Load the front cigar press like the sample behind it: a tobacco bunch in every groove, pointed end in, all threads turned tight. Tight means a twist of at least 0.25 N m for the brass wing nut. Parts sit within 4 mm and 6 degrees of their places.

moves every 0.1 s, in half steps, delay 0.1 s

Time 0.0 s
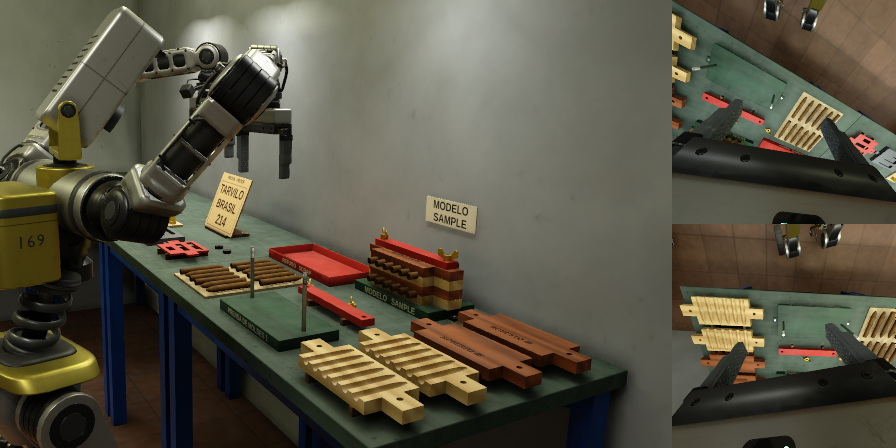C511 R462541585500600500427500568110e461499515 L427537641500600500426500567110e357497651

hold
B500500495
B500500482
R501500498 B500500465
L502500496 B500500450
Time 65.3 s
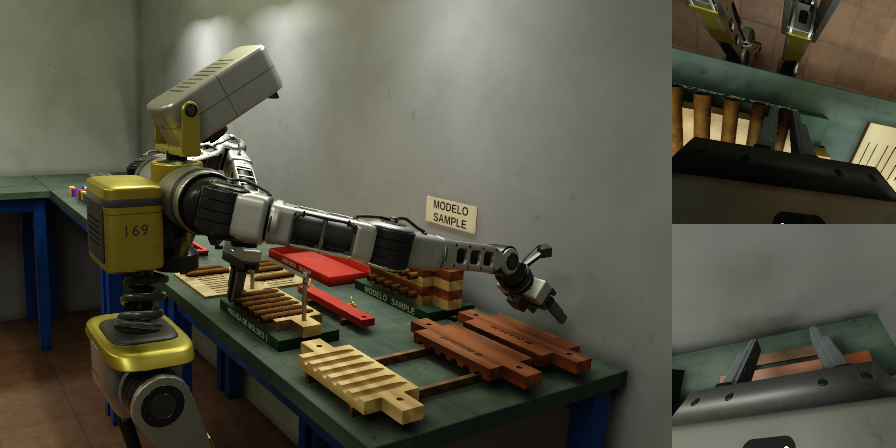C511 R618617606565565540552500415070e522566548 L440622637484598490448500585025e427542705

R497536500 L500482500
R496534499499500502500 L500468500
R490522493494500508500 L508466496500496500500
R479510488489500516500 L523472492499490502500
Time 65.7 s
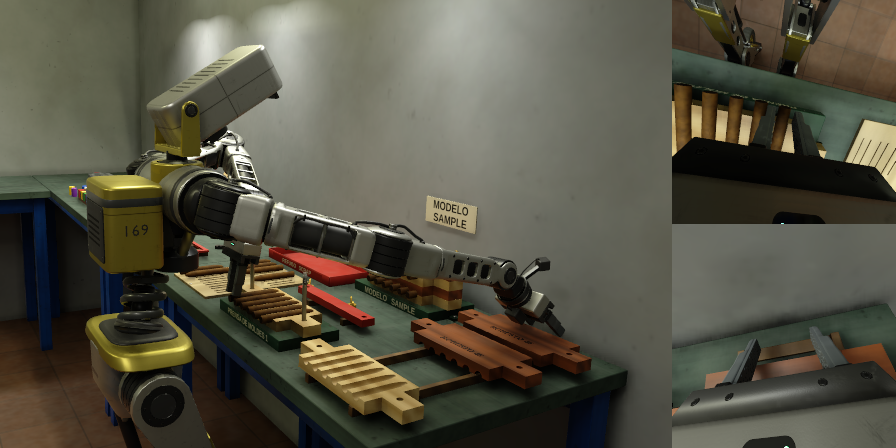C511 R617624605563568539552500415070e521569550 L441616636484598490447500585024e425538705

R468506480483500527500 L555480480497476505500e527488482
R458508473479500534500 L586486467495460507540e547498472
R450512467477500537500 L610494457493448507540e557508464
R445510464478500536500 L622498451491444506540e559516461
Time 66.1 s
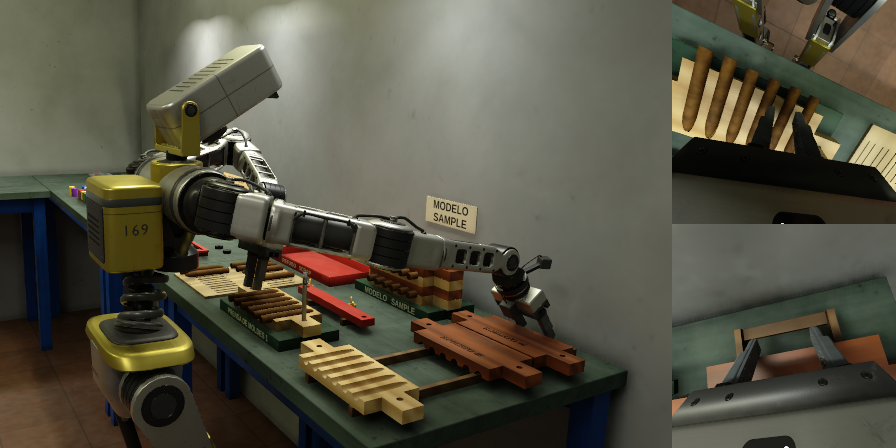C511 R607625599542587526552500415070e522564549 L461613628484597480422500562066e434538700

R441510462481500531500 L624500445491440506511e562520453
R438510459486500524500 L622502436489436505500e560520449
R432508455491500516500 L620504430488434504500e554516447
R427508451493500510500 L617506423487432501500
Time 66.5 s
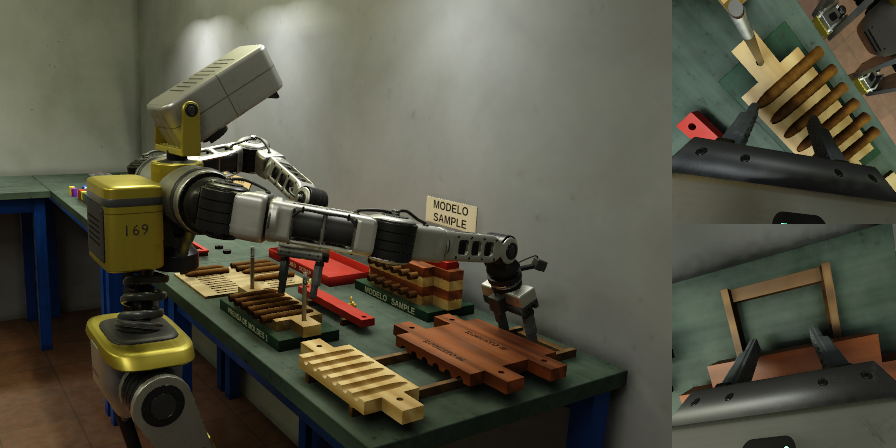C511 R595626592530594519552500415070e523561539 L485613616491594468403499525068e448542688

R423506449495500507500 L613508415487428498500
R425504453495500507500 L608508412485428497500
R439504462 L599510413486430495500
R457500475499500504500e487490459 L590508419489436495500
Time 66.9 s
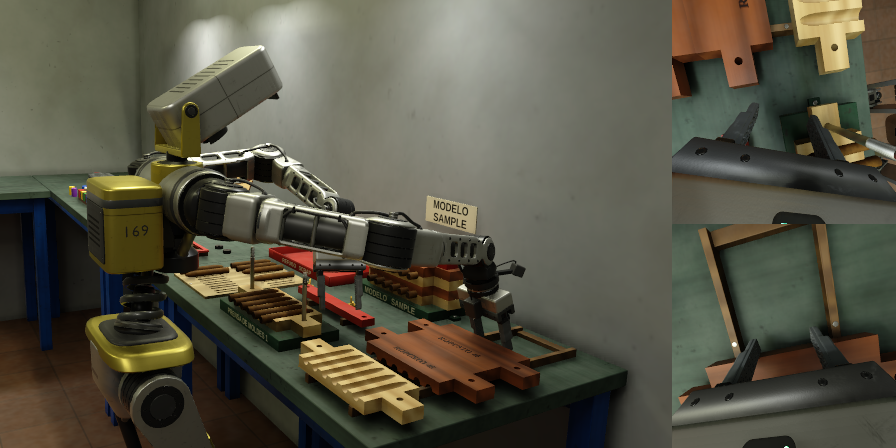C511 R581626583527595516552499415070e519559521 L508615597511590459404499472068e458545673

R476490486e493488478 L567506439492452494500
R492476494e499484492 L541504463496470495500
R498466499500498500500e497486491 L520502485498484496500
R497468493500492500500
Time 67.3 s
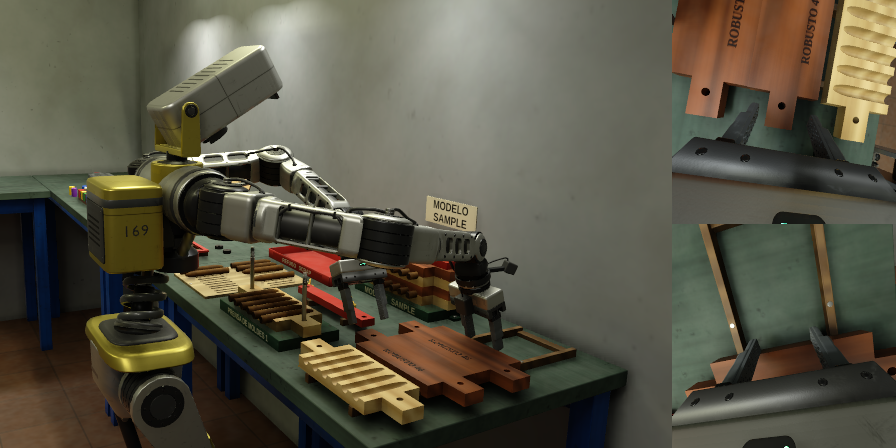C511 R577622581526595516553500415070e518556518 L519616587524588460414500448068e462544662

R491480474501478498500
R484488453501460498500
R474492426504438498500
R466492408504422498500
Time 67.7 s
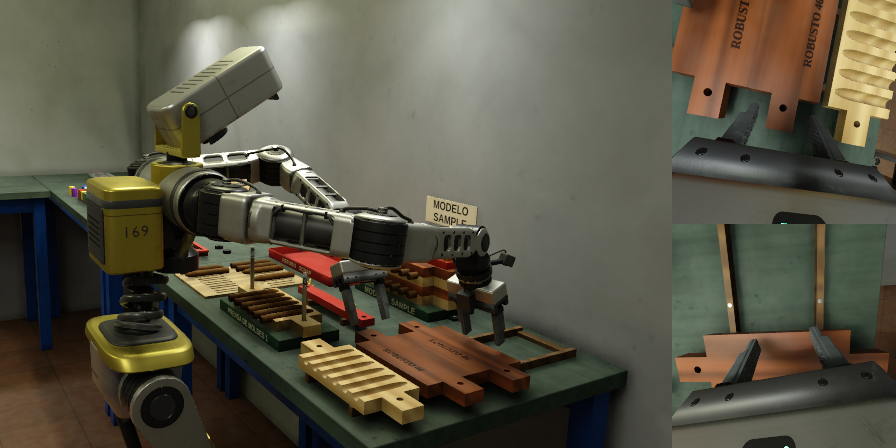C511 R573618570521595524576500435070e512555506 L519616588525588460415500448068e462544662

R462494400504416498500
R462496400506414499500
R460496397506414499500
R459496394506412499500
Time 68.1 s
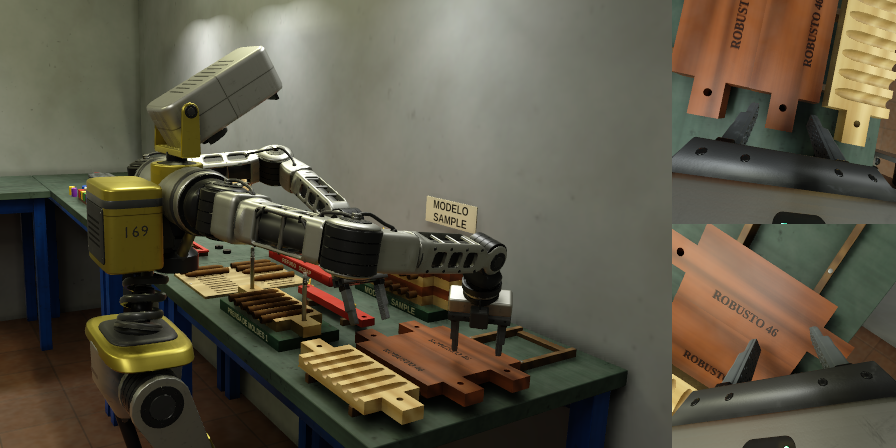C511 R563617545499593536600500501070e502555493 L519616587525588460415500448068e462544662

R462496400504416501500
R466498413504426501500
R475500434503446502500
R484500457502466501500
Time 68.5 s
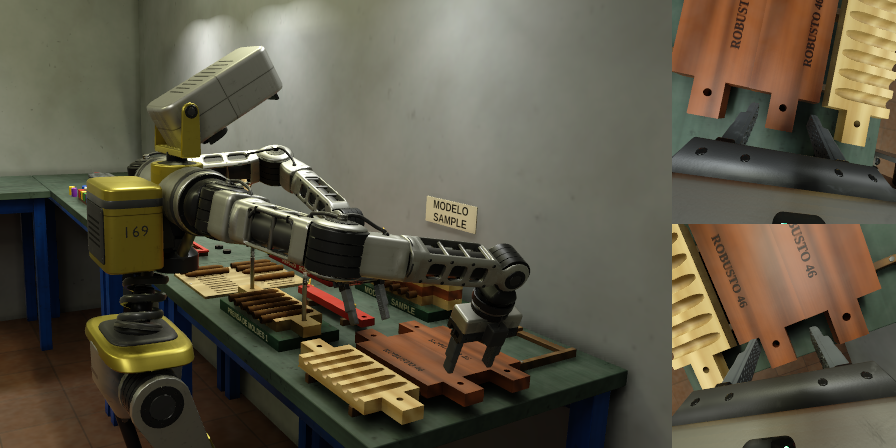C511 R557616529482592535589500545070e498555490 L519616587525588460415500448068e462544662

R492500480500482500500
R497500493
hold
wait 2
R503522500 L500520500
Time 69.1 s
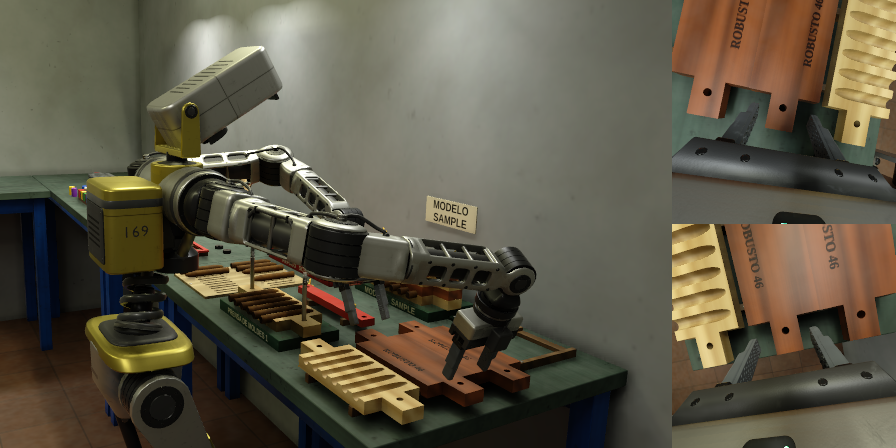C511 R556616526480592534585500552070e498555490 L519616587525588460415500448068e462544662

R503542500500498500500 L503540500
R503550500 L503550500
R503544502 L502544501
R502526501 L502526501
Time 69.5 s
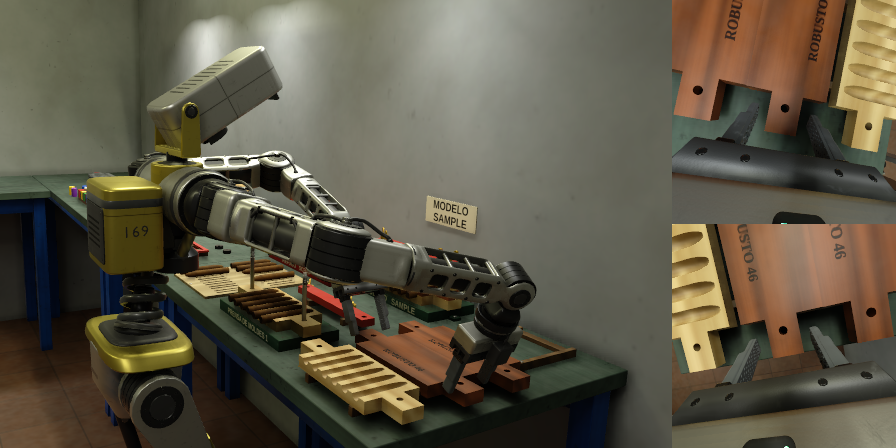C511 R557626526479592533585500553070e500557492 L519626587525588459415500448068e463550661

R500508500498500499460 L500510500500500500462
hold
hold
hold
